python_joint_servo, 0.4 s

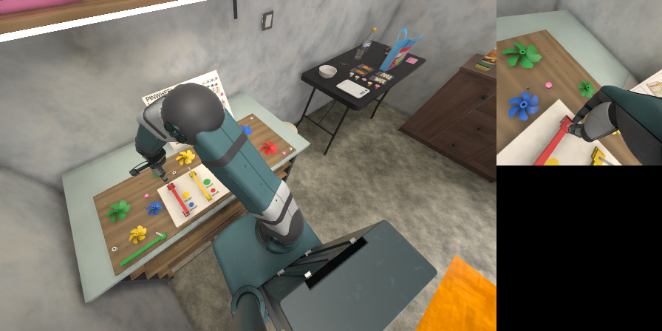R joints -31 31 106 28 17, 486 285 102, -39 -3 -92, 89 26 -38, 0, tips 15 37 124, 16 56 125, 7 44 66. Torso joints 613. Base. Camera 1 138 752, 48 -27 -84, -49 -87 0
arm.servo_j([-0.542, 0.542, 1.841, 0.496, 0.304])
arm.gripper.move(0.000)
arm.move_thumb(0.015, 0.037, 0.124)
arm.move_index(0.016, 0.056, 0.125)
arm.move_middle(0.007, 0.044, 0.066)
torso.move(0.613)
base.move(0.000, 0.000, 0.000)

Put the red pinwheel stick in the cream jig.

arm.servo_j([-0.540, 0.558, 1.831, 0.490, 0.302])
arm.move_thumb(0.016, 0.042, 0.123)
arm.move_index(0.017, 0.051, 0.124)
